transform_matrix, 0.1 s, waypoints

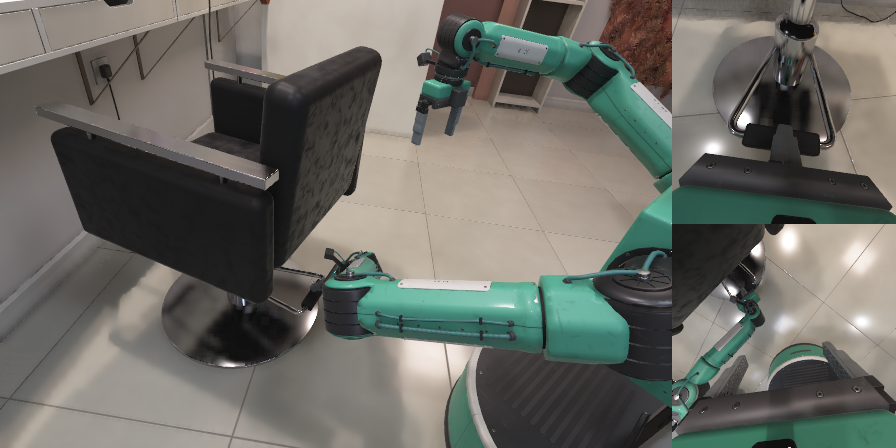R 574 62 721, 0 0 -100, 0 -100 0, 110. L 714 259 205, 62 34 -71, 47 -88 -1, 0. Camera 92 778 1037, 60 -55 -59, -62 -78 10
right matrix: 1.000 0.001 -0.003 0.574 0.001 -1.000 -0.001 0.062 -0.003 0.001 -1.000 0.721; gripper: 0.110
left matrix: 0.628 0.471 0.620 0.714 0.330 -0.882 0.337 0.259 0.705 -0.007 -0.709 0.205; gripper: 0.000

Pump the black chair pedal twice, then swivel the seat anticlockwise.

right matrix: 1.000 0.001 -0.001 0.574 0.001 -1.000 -0.001 0.062 -0.001 0.001 -1.000 0.720
left matrix: 0.627 0.470 0.621 0.715 0.331 -0.883 0.333 0.259 0.705 -0.003 -0.709 0.210
